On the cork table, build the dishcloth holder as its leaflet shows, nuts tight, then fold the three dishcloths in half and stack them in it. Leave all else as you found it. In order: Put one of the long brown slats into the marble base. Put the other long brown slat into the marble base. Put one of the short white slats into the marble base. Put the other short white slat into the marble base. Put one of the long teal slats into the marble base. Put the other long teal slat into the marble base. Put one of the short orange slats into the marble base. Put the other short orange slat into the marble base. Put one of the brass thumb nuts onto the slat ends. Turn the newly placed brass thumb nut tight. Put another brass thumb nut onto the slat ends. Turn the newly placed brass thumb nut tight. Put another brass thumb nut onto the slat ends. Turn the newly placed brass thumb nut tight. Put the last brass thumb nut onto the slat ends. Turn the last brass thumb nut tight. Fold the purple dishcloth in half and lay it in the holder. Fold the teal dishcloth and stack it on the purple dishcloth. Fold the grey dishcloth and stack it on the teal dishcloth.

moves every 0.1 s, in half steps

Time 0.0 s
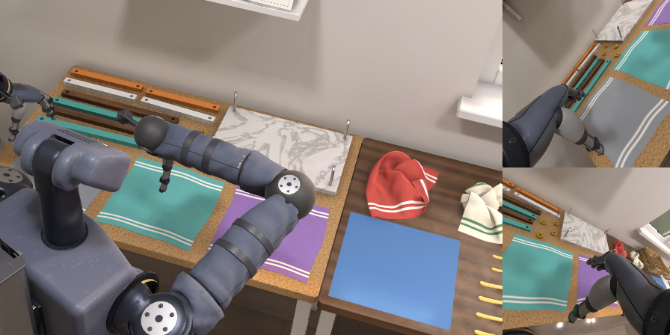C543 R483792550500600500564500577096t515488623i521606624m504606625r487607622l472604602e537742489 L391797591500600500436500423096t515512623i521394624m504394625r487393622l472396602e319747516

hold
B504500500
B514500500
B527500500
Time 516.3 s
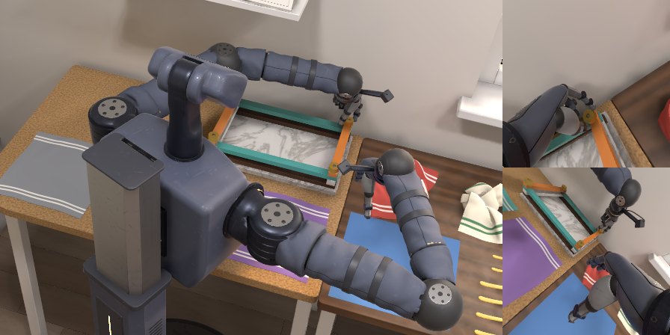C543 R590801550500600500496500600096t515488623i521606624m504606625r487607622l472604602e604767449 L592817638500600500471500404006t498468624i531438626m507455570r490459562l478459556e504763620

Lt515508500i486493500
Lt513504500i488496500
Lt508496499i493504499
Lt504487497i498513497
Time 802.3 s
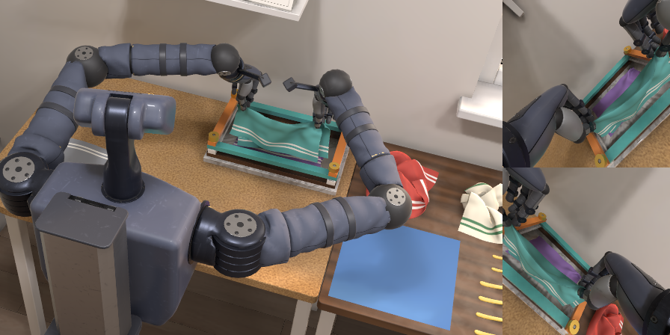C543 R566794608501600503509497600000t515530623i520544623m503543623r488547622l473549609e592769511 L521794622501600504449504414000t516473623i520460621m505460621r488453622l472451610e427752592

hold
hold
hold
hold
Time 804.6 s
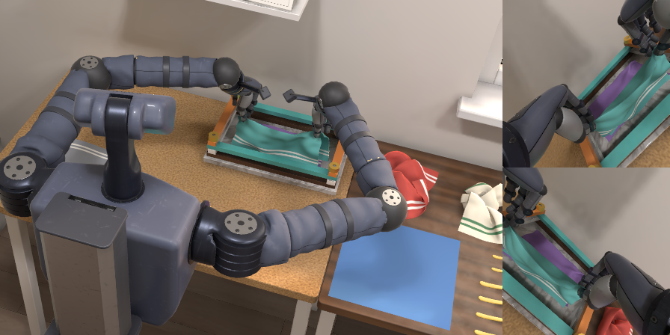C543 R567807614500600503509497600000t515530623i520544623m503543623r488547622l473549609e591774513 L523808627501600504449504414000t516473623i520460621m505460621r488453622l472451610e429760593

R504518514 L503518515
R504518514 L503518515
R504518514 L504518514e507504498
R504518514 L506518515
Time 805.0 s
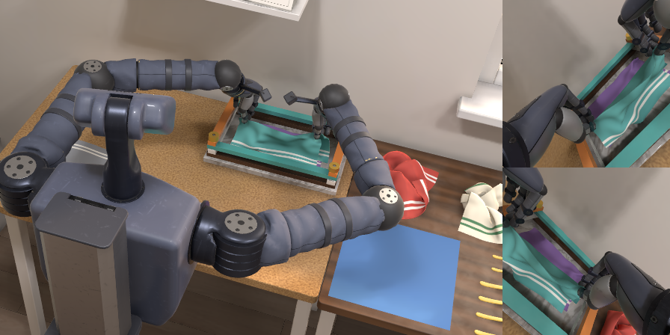C543 R568811617501600503509497600000t515530623i520544623m503543623r488547622l473549609e590775515 L523812630501600504449504414000t516473623i520460621m505460621r488453622l472451610e430762593

R503518512 L506516515
R502516514 L504518514
R504516514 L503518515
R504518514 L503518515
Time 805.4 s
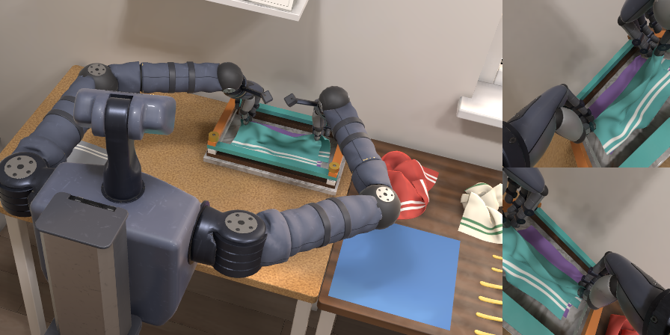C543 R569815620501600503509497600000t515530623i520544623m503543623r488547622l473549609e588777518 L525816633501600504449504414000t516473623i520460621m505460621r488453622l472451610e432765592

R504518514 L505516517
R503518515 L506516515
R506516515 L505516517
R504516514 L505516517
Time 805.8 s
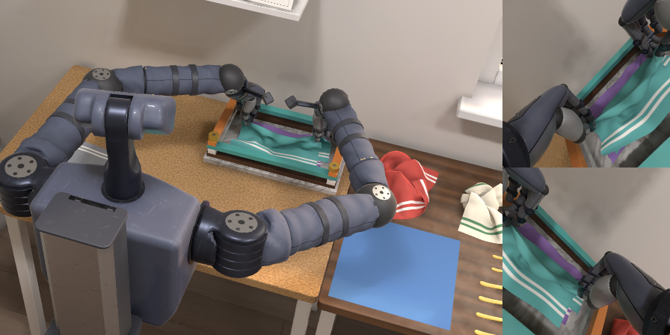C543 R570819623501600502509498600000t515530623i520544623m503543623r488547622l473549609e587778520 L526819637501600504449504414000t516473623i520460621m505460621r488453622l472451610e434767592

R503518515 L505516517
R503518515 L505516517
R506516515 L505516517
R506516515 L505516517
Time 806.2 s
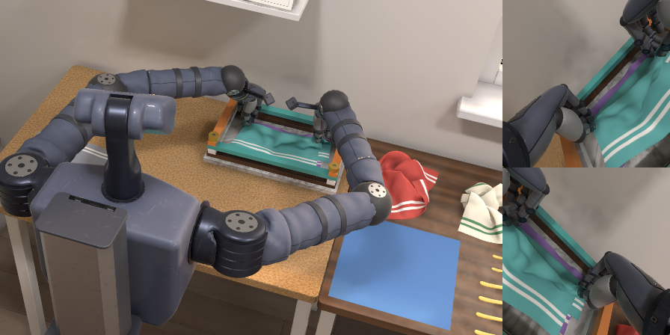C543 R571823627501600502509497600000t515530623i520544623m503543623r488547622l473549609e585780523 L527823641501600504449504414000t516473623i520460621m505460621r488453622l472451610e437770591

R504514514 L504514514
R503512512 L504510514
R503508510 L504506511
R501506506 L502506507
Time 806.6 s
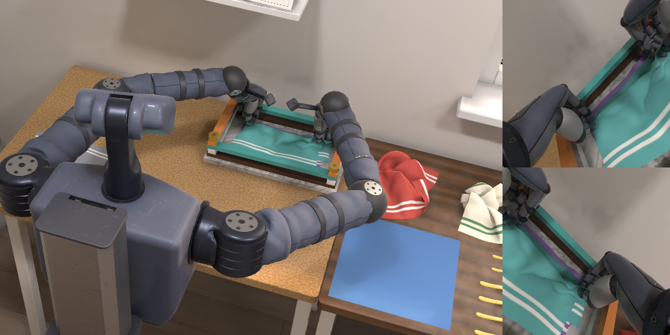C543 R572826630501600502508498600000t515530623i520544623m503543623r488547622l473549609e584781525 L528825644501600504449504414000t516473623i520460621m505460621r488453622l472451610e440772590

R500502503
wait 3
R500500500
hold
R500498497 L498496499
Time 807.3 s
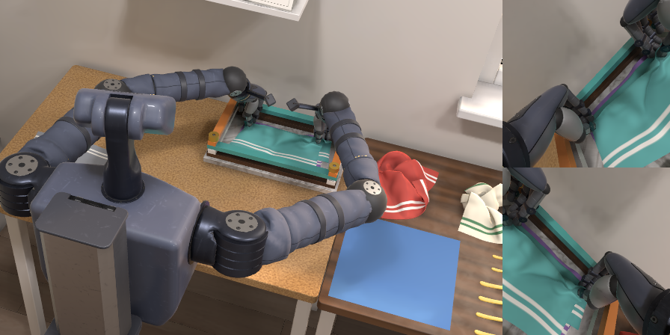C543 R572826630501600503509497600000t515530623i520544623m503543623r488547622l473549609e583781525 L528826644501600504449504414000t516473623i520460621m505460621r488453622l472451610e440772589

R499492494 L498492496
R497486490 L497488490
R496484489 L497484488
R496480486 L496480486
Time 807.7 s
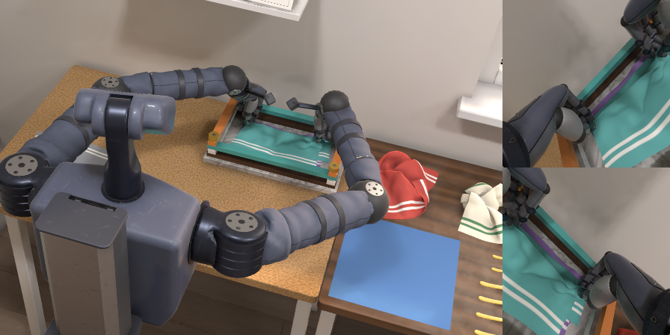C543 R572824628501600503509497600000t515530623i520544623m503543623r488547622l473549609e585780524 L527824642501600504449504414000t516473623i520460621m505460621r488453622l472451610e439771590

R494478485 L494478485
R495476483 L492476484e488478506
R495476483 L495476483
R495474483 L495476483
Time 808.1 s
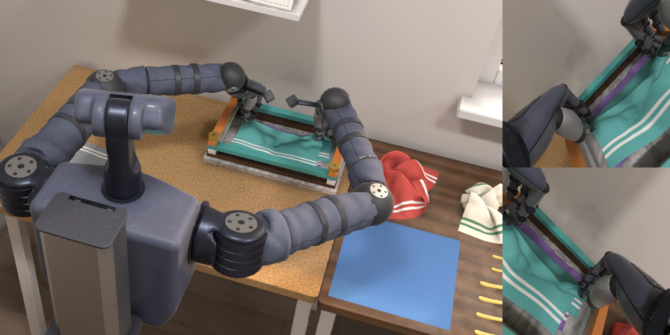C543 R571819625501600503509497600000t515530623i520544623m503543623r488547622l473549609e586778521 L526819639501600504449504414000t516473623i520460621m505460621r488453622l472451610e436767591

R494474485 L494476485
R494476485 L494476485
R494476485 L495476483
R497474485 L495476483
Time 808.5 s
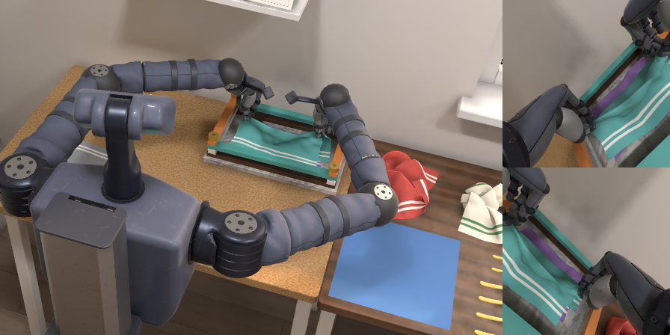C543 R570813622501600503509497600000t515530623i520544623m503543623r488547622l473549609e588776519 L525813636501600504449504414000t516473623i520460621m505460621r488453622l472451610e433764592

R497474485 L495476483
R494476485 L495476483
R494476485 L495476483
R495476483 L492476484
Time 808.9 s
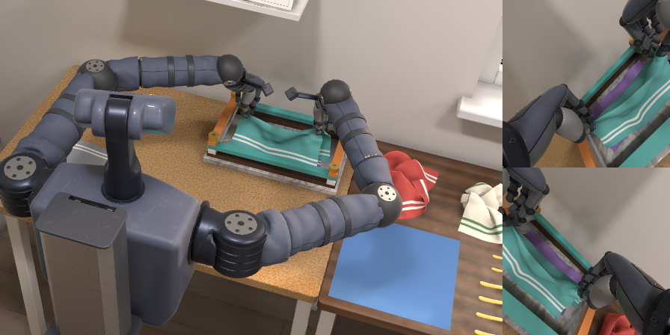C543 R569808618501600503509497600000t515530623i520544623m503543623r488547622l473549609e589774517 L524808632501600504449504414000t516473623i520460621m505460621r488453622l472451610e431761592

R495474483 L492476484
R494474485 L495476483
R494476485 L495476483
R496476486 L495476483e496478499
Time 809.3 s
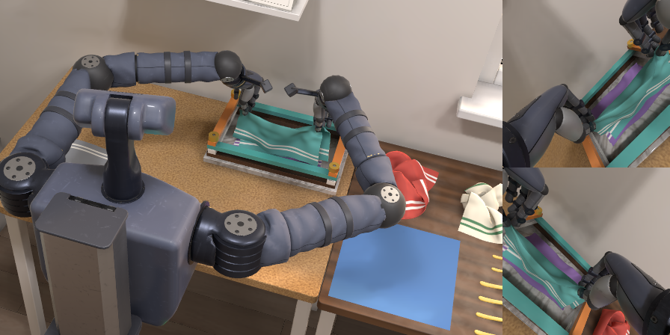C543 R568803615501600503509497600000t515530623i520544623m503543623r488547622l473549609e590772515 L523803628501600504449504414000t516473623i520460621m505460621r488453622l472451610e429758593

R496474486 L495478483
R495474483 L494476485
R494478482 L492478484
R494484482 L494478482
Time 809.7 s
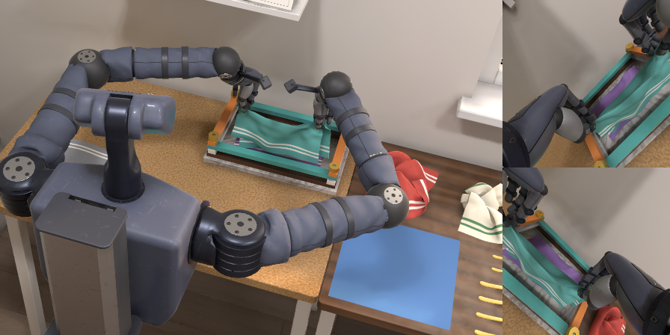C543 R567797611501600503509497600000t515530623i520544623m503543623r488547622l473549609e591770513 L522798625501600504449504414000t516473623i520460621m505460621r488453622l472451610e428754593

R495488483 L495480481
R497502488 L495488483
R498516493 L496498486
R497526498 L498512493
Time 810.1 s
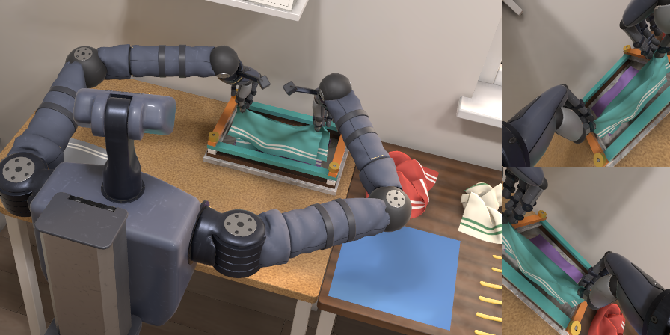C543 R566798609501600503509497600000t515530623i520544623m503543623r488547622l473549609e592771510 L521795621501600504449504414000t516473623i520460621m505460621r488453622l472451610e426753593

R500530500 L500524497
R500530500 L500530500
R500528500 L499528502
R500528500 L500528503
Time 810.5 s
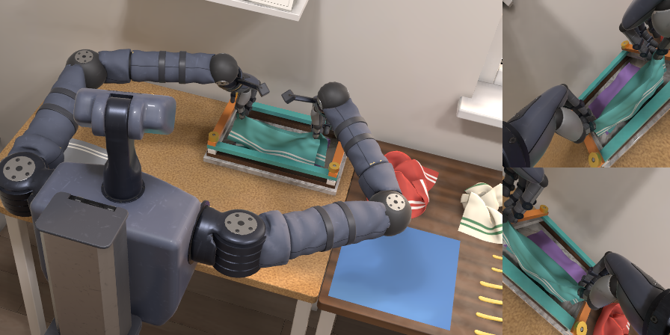C543 R566804609501600503509497600000t515530623i520544623m503543623r488547622l473549609e592773509 L521801621501600504449504414000t516473623i520460621m505460621r488453622l472451610e426756593

R500528500 L500528503
R500526500 L502526504
R500524503 L501522506e500502500
R500518503 L502516504e503502500
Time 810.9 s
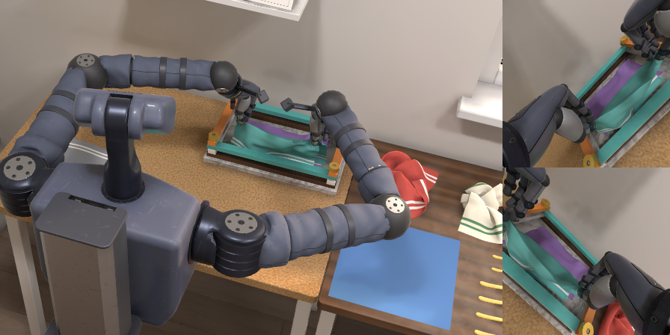C543 R566810609501600503509497600000t515530623i520544623m503543623r488547622l473549609e592775509 L521807622501600504449504414000t516473623i520460621m505460621r488453622l472451610e426758593

R499512502 L500510503
L499506502
hold
L500500500
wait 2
